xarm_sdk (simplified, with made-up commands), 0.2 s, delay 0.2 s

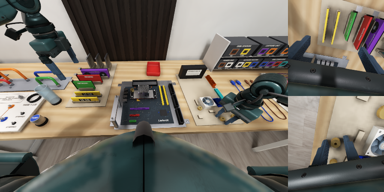R 312 -366 20, 0 0 -100, 85 53 0, 34. L 460 317 192, 0 0 -100, 100 3 0, 110. Base. Head 0 50. Camera 106 0 427, 64 0 -77, 0 -100 0
right.set_servo_cartesian([312.2, -365.7, 20.1, 179.9, 0.2, 121.9])
right.set_gripper_position(261)
left.set_servo_cartesian([460.3, 317.4, 191.5, -179.9, 0.1, 91.5])
left.set_gripper_position(850)
base.move(0.0, 0.0, 0.0)
head.move(-0.1, 50.0)

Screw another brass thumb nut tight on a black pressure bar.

right.set_servo_cartesian([312.3, -365.6, 20.2, 180.3, -0.1, 121.9])
right.set_gripper_position(99)
base.move(0.1, 0.0, 0.0)
